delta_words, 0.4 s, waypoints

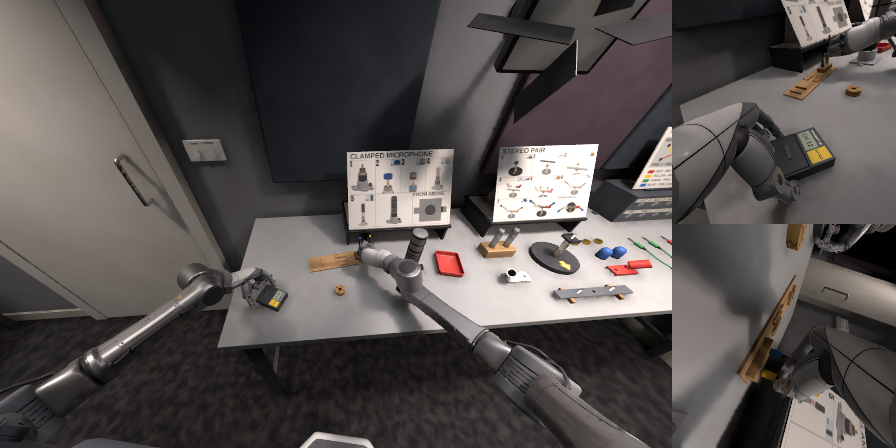R 130 647 606, 9 34 94, -100 0 10, 0, tips 17 44 135, 18 59 135, 7 48 70, -11 45 61. L -241 687 421, 39 91 -15, -37 1 -93, 46, tips 12 -9 132, 16 -94 135, 7 -47 80, -11 -44 71. Base. Camera 707, 0 66 75, 100 0 0

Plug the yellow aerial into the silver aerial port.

R left 5 up 24 near 9 tipnear 2 cw 3t500508497i501492497m500501498r500501499 L down 1 close 21t502472494i503528494m500500496r500500497 B500500500
